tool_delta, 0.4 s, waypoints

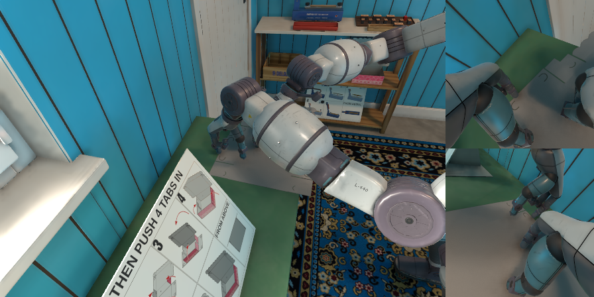R 116 631 712, 2 99 -11, -98 0 -18, 45, tips 21 13 153, 21 102 155, 8 54 93. L -22 619 659, 18 97 -13, 81 -22 -55, 50, tips 22 -11 153, 20 -109 155, 9 -54 93. Base. Camera 1391, -5 68 74, 100 8 0

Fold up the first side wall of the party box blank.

R498499514499500500499t500500500i500500500m500500501 L500503505498500500497t500501500i502506500m500500500 B500500500
